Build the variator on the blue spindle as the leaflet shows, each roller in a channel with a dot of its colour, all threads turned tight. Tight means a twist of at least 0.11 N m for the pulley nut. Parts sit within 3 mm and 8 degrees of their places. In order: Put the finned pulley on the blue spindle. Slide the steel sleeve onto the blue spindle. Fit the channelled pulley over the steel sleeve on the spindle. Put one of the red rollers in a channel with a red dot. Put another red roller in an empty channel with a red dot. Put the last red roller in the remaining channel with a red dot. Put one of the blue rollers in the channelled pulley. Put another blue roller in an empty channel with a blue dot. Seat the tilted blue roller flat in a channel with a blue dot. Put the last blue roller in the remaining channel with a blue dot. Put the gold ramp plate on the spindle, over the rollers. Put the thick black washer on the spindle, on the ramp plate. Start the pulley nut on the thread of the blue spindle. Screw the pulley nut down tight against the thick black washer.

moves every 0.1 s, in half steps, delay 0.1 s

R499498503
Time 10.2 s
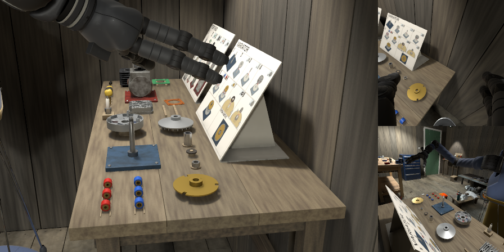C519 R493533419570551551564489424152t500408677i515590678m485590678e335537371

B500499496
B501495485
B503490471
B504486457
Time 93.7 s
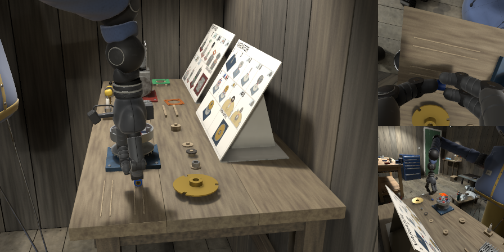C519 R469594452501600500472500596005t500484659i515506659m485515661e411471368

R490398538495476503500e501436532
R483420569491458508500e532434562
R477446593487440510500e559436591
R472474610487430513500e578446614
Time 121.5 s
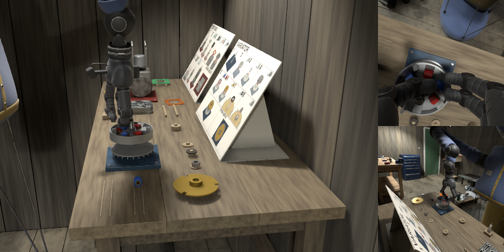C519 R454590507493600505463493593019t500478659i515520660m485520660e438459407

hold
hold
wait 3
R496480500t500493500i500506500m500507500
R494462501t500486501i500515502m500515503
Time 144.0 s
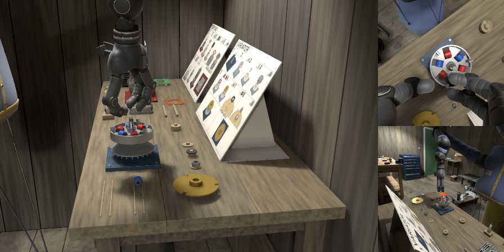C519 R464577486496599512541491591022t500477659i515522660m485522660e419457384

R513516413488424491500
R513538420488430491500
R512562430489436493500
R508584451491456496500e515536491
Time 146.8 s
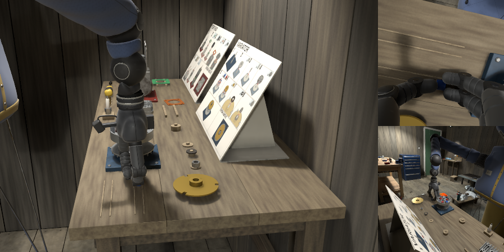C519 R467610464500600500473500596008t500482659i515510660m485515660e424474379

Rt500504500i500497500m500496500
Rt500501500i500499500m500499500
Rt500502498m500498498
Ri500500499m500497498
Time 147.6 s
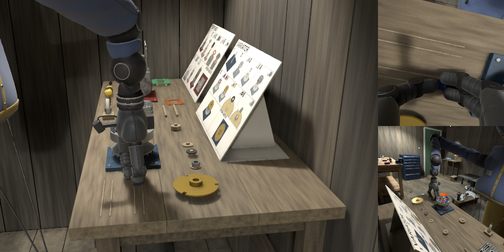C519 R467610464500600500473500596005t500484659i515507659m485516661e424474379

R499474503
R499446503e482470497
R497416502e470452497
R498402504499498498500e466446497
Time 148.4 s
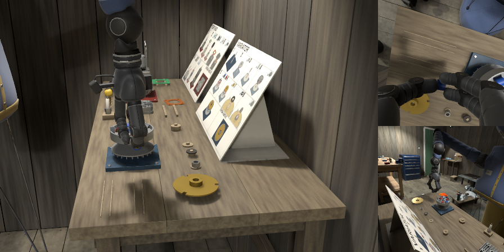C519 R468583467502600500456501590005t500484659i515506659m485516661e415456381

R501472537494424494500e508472525
R501480537494422494500e510478524
R501486537494422494500e509484523
R503488536492424495500e510484524
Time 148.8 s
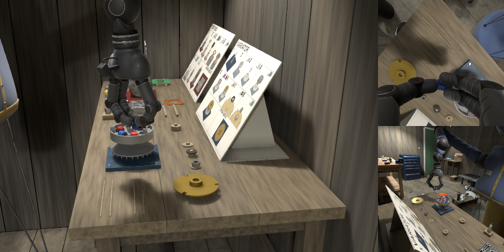C519 R469578474506600498415506553005t500484659i515506659m485516661e417450387

R501492537492424495500e514486527
R501492537491424496500e515484528
R501494537491424496500e514486527
R501498537490424494500e514488527
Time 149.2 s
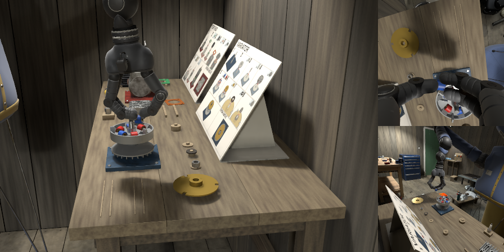C519 R469577481510599497401510500005t500484659i515506659m485516661e420446394

R501498537490422494500e514488527
R500496535488422496500e515488528
R503496536488424496500e515490528
R503498536486424497500e514490531
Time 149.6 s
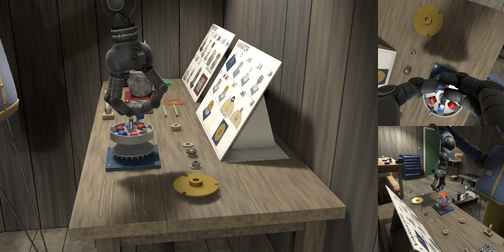C519 R470576488515599497416511446005t500484659i515506659m485516661e424442401

R501498537486424497500e512488532
R501498537486424497500
R501500537484424496500
R500508535484428496500e518492538
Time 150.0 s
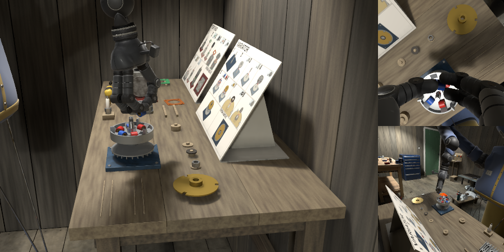C519 R471577495519598496457505410005t500484659i515506659m485516661e427439409

R500524528486444497500
R499540517492464498500
R500544507497482499500
R499536503
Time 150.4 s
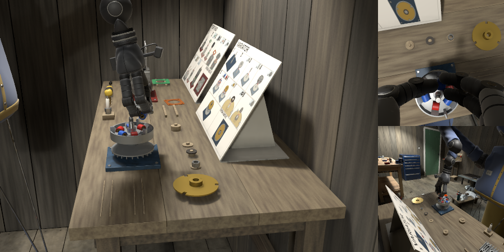C519 R471583500522597496492497400005t500484659i515506659m485516661e432442415

R497518502
hold
hold
R499496503m500495497
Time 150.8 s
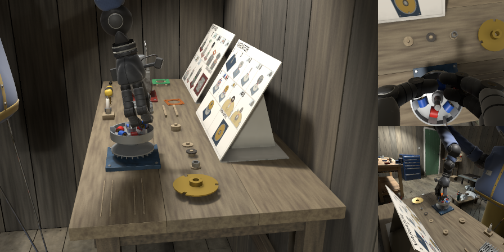C519 R471587500522597496493498400005t500484659i515506659m485516661e433443415

hold
hold
R498506501498506501500
R498514501500512500500
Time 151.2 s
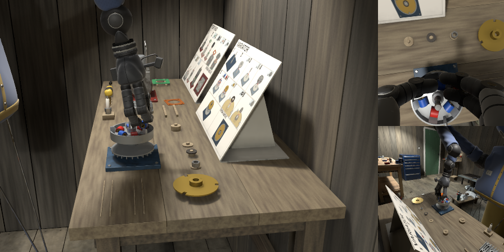C519 R471587500522597496493498400005t500484659i515506659m485515661e434444415

R499514503
R498510501499504498500
R497506502
R497506502
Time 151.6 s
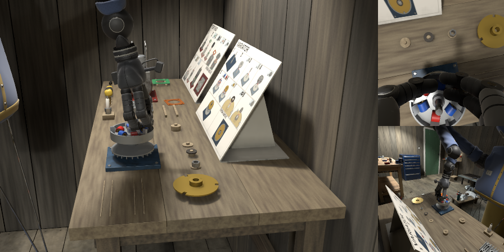C519 R472590499522597494487497401005t500484659i515506659m485515661e436445417

hold
hold
hold
hold
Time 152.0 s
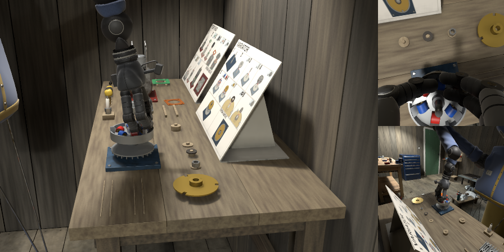C519 R471591499522597494487497401005t500484659i515506659m485515660e436446417

Rt500501499m500498499
Rt500499500m500499500
Rt500498500i500502500m500502500
Rt500497500i500503500m500503500
Rt500497500i500507500m500504500
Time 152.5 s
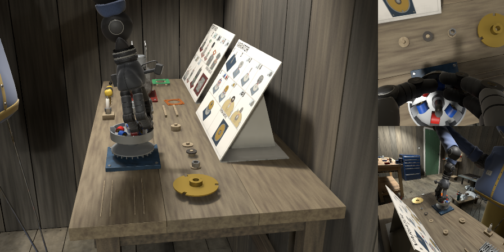C519 R471591499522597494487497401007t500482659i515507659m485516660e436446417

hold
Rm500503500
hold
R498490501
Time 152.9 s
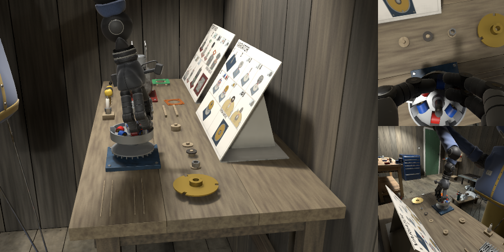C519 R471591499522597494487497401013t500480659i515513659m485519660e436446417

R498478501m500502501e487488494
R498462504t500501500i500503501m500500501e480478491
R498446504m500498500e474472488
R499442503t500493500i500512501m500505500e471470487
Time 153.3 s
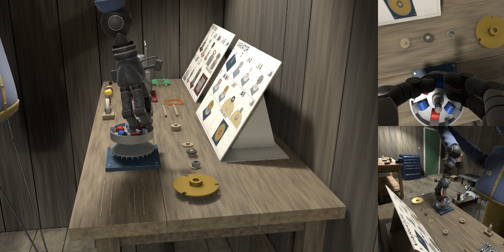C519 R471585499522597495487497401015t500480659i515514659m485520661e432441416

R498448501t500489501i500514501m500509500e474476488
R498464501e482484490
Rt500495500i500506500
Rt500498499m500502499
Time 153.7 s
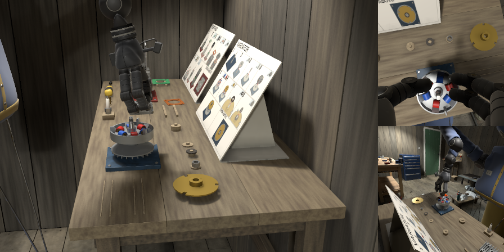C519 R471576499522597495487497401035t500470660i515528660m485527661e428437415

R499498503
hold
hold
hold
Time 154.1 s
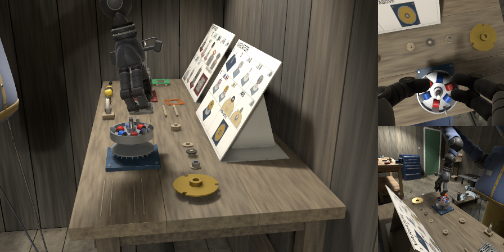C519 R472576499522597494487497401037t500470659i515529660m485528660e428437415

hold
R507492489501502502500
R520486474502504503500
R536488451502506508500
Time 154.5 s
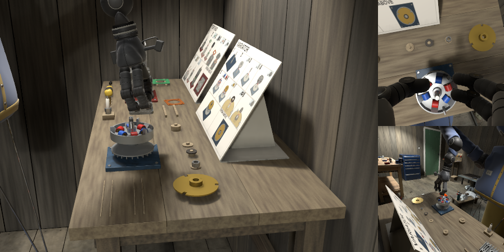C519 R473575497521598495486498401037t500469659i515529660m485528660e427437412

R551494433503508510500
R558498421504510511500e478528441
R560498417504510511500e481524449
R560496417504510511500e490544445
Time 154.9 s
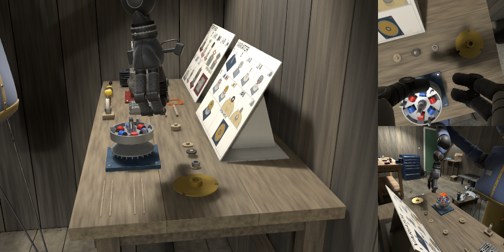C519 R485575481512599497480500402037t500469659i515529660m485528660e423442400

R559498420502510511500e500560442
R558510418502510511500
R556520422502510511500
R549542434501508509500
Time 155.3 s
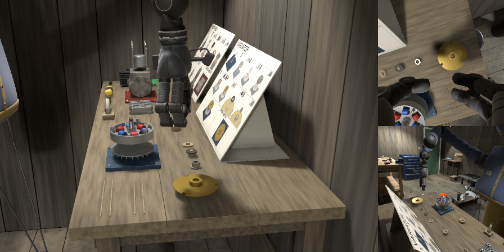C519 R497577464504600500473501404037t500469659i515529660m485529660e423452391

R538564447500508507500e528566481
R526582466e532584476
R513588483500502500500
R504578495
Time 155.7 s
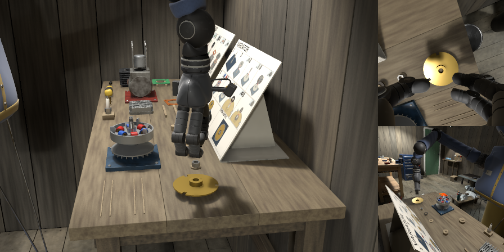C519 R503594455499600500469500405037t500469659i515529660m485529660e429466388

R499556503
R498528504
R495508503
hold
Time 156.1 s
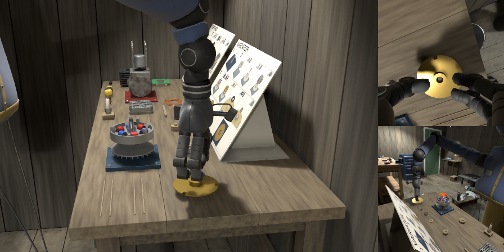C519 R503602455500600500470500405037t500469659i515529660m485529660e431471387

hold
hold
hold
R499516505500502500500
R496532509
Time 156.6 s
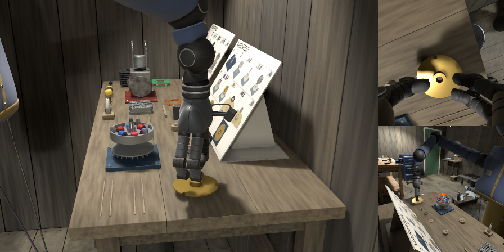C519 R503602456500600500469500405037t500469659i515529660m485529660e431472387

R496538509
R499530505e512532497
R499516503e509530495
R498504501
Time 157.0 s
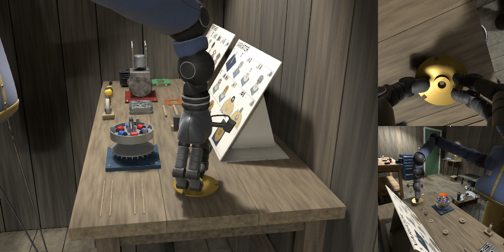C519 R503609457500600500469500405036t500470658i515528660m485528659e433477387

R497502502m500501501
Rt500505500i500497501m500497501
Rt500506500i500496501m500496501
Ri500496501m500496501
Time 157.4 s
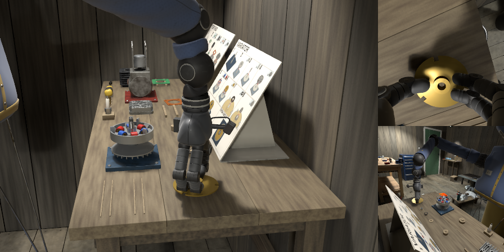C519 R503609456500600500469500405033t500472658i515527660m485527659e433477387

Ri500495500m500496500
Rt500502501i500495501m500496501
Rt500497501m500496501
Ri500496501m500496501
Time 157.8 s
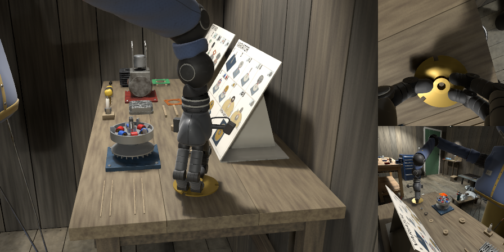C519 R503609457500600500469500405024t500476658i515521660m485522659e433477387

Rt500496500i500495500m500496500
Ri500495500m500495500
Ri500501500
Ri500502500m500496500
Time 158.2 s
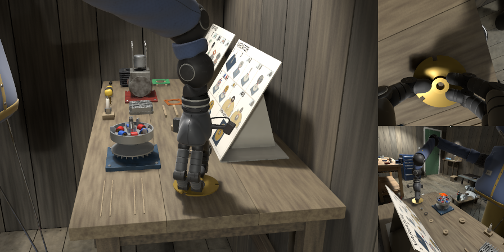C519 R503609456500600500469500405023t500472658i515517660m485517659e433477387

Rt500504500i500499500m500499500
Rt500507499i500496499m500498499
Rt500508497i500494498m500496498
Rt500506498
Rt500507498i500494498m500494498
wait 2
R498480504
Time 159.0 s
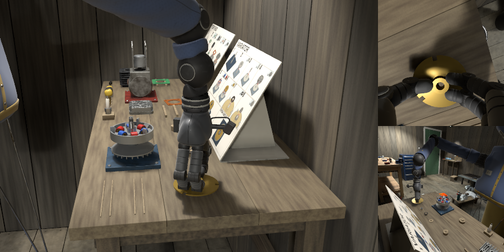C519 R503609457500600500469500405020t500475658i515517660m485518659e433477387

R498454504
R498420504
R495398503500498500500e476446503
R487388513498488501500e475440505
